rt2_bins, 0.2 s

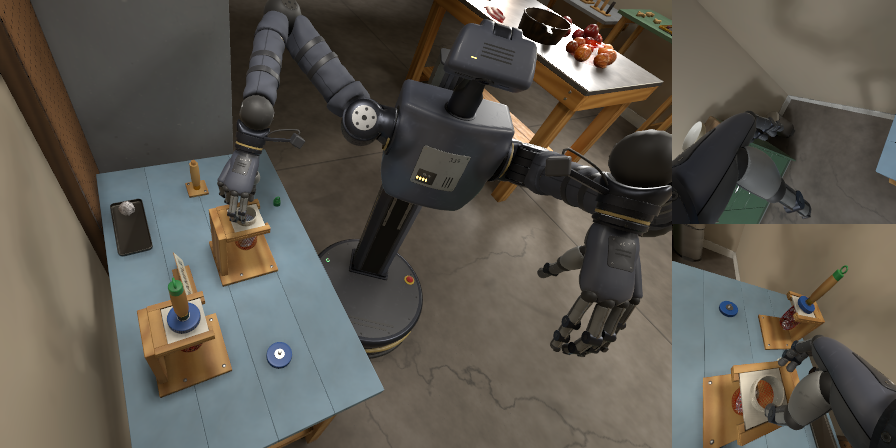R 329 -451 222, 0 0 -100, 100 -7 0, 54, tips 15 12 124, 24 81 125, 6 81 125, -10 40 64, -21 39 59. L 594 85 492, 0 0 -100, -100 0 0, 96, tips 15 12 123, 21 -106 124, 4 -106 125, -13 -107 122, -28 -104 102. Base. Camera 904 -267 915, -65 4 -76, -16 97 19

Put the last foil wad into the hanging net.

0 125 114 131 128 128 107 111 128 128 128 128 128 128 128 128 128 128 128 129 128 128 128 128 128 128 128 128 128 0 128 128 128 128 128 128 128 128 128 128 128 128 128 128 128 128 128 128
